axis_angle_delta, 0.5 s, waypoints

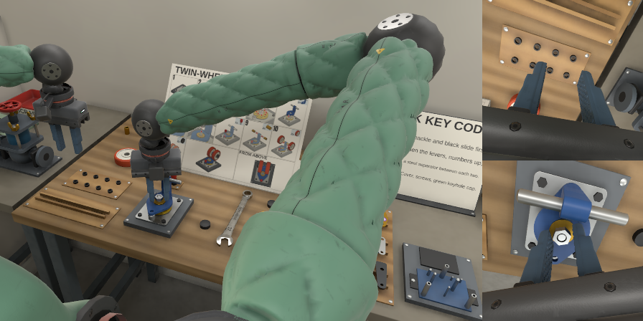R 671 -30 61, 0 0 -100, 24 -97 0, 23. L 727 204 142, -1 0 -100, 14 99 0, 36. Base. Camera -45 -251 665, 83 3 -56, 8 -100 6

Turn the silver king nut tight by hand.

right position: 0.1 0.0 0.1; rotation: 0.00 0.00 1.00 62.3
left position: 0.0 0.0 0.0; rotation: 0.79 -0.61 -0.01 0.1
